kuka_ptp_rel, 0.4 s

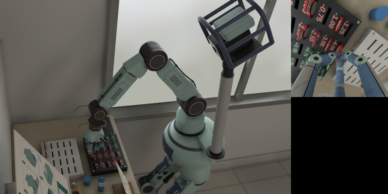R joints -3 27 109 0 31 2, 467 29 78, 7 2 -100, 100 0 8, 0, tips 0 -8 145, 5 4 145, -5 4 146. Torso joints 260. Base. Camera 751 1260 1383, -31 -74 -60, -95 30 12

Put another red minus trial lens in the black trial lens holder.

PTP_REL {A1 -0.04, A2 1.85, A3 0.22, A4 0.01, A5 -2.07, A6 0.02}
GRIP(33.1)
